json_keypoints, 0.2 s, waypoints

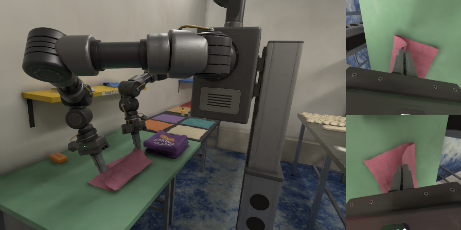R 431 -8 86, -34 13 -93, -94 -2 34, 2. L 436 235 85, -35 -12 -93, 94 -7 -34, 3. Base. Camera -41 779 467, 35 -91 -23, -93 -37 6
{"right": {"points": [472.5, -24.5, 197.9, 441.8, -8.1, 82.5, 421.1, -8.7, 90.0]}, "left": {"points": [477.7, 250.2, 196.4, 446.6, 234.7, 81.0, 425.2, 236.2, 88.8]}, "base": [0.0, 0.0, 0.000]}

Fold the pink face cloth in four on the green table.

{"right": {"points": [503.0, -26.1, 174.5, 463.9, -9.7, 61.8, 445.6, -10.5, 69.8]}, "left": {"points": [506.1, 249.0, 173.3, 468.2, 233.4, 59.9, 447.3, 234.9, 69.0]}, "base": [0.1, 0.0, 0.000]}
